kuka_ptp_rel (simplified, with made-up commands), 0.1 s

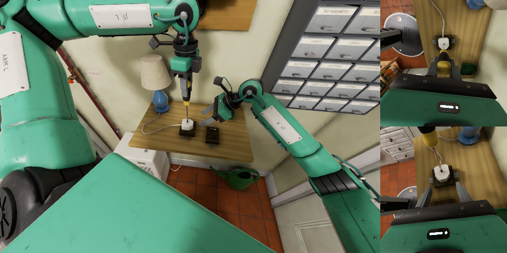R joints 65 6 -59 96 -93 80 -29, 489 179 953, -22 65 -72, 95 32 0, 63. L joints -47 127 69 118 -62 91 -22, 464 243 1080, 1 0 -100, 99 13 1, 28. Torso joints 542. Camera 123 40 1331, 58 32 -75, 49 -87 0

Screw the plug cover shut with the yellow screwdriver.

L: PTP_REL {A1 0.56, A2 0.27, A3 -0.67, A4 -0.05, A5 0.26, A6 -0.14, A7 -11.27}
L: GRIP(0.1)
